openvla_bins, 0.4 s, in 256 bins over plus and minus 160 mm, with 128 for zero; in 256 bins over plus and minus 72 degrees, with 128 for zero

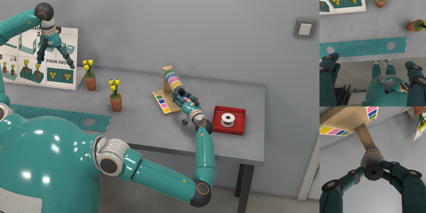R 96 -58 1793, -35 -61 71, -86 -8 -50, 28, tips 0 -23 145, 12 22 146, -12 22 146. L -435 -184 1705, 2 75 66, 95 20 -25, 126, tips 0 75 145, 12 -74 147, -12 -74 147. Base. Camera 1272, -2 -75 -66

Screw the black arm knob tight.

128 129 129 100 80 184 25 128 128 128 128 128 128 128 128 128 128 128 128 128 128 128 255 128 128 128 128 128 128 128 128 128 128 128 128
